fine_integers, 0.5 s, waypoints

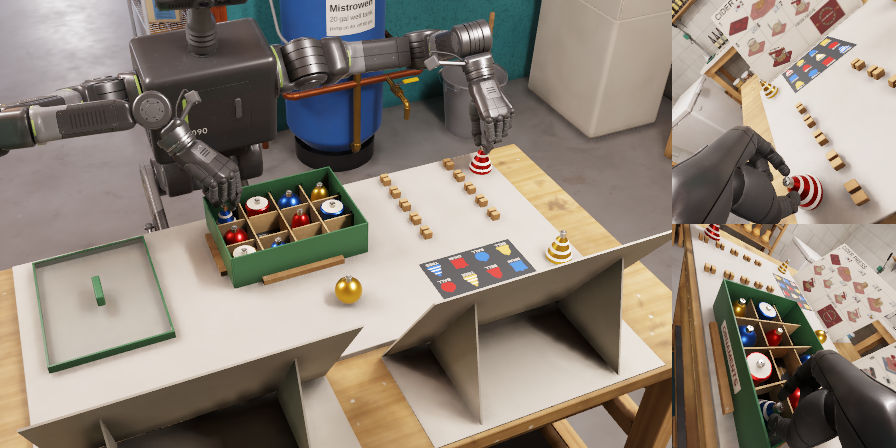R 399 -63 951, 5 5 -100, 70 71 7, 9, tips 15 30 124, 15 62 125, 7 44 64, -10 42 57, -22 41 51. L 406 500 944, 4 0 -100, -100 0 -4, 10, tips 15 -28 124, 15 -63 126, 6 -43 74, -10 -40 66, -22 -39 60. Base. Camera 1575 -297 1852, -72 28 -63, 37 93 -1
39879,-6289,95129,11907,28802,951,888,1517,2955,12399,1544,6244,12529,673,4441,6380,-1038,4246,5662,-2202,4147,5132,40590,49996,94405,-22029,21968,-480,1022,1507,-2814,12424,1516,-6349,12551,601,-4325,7369,-984,-4012,6580,-2150,-3871,5958,0,0,0

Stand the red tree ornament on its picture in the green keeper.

40266,-9980,102507,15072,27208,880,1686,1525,2467,12398,1544,6945,12529,676,4283,7104,-1028,4059,6465,-2151,3951,5848,40604,50017,94439,-22034,21959,-495,58,1519,-3574,12425,1599,-5395,12565,578,-4379,7377,-988,-4008,6571,-2129,-3868,5965,4,1,1
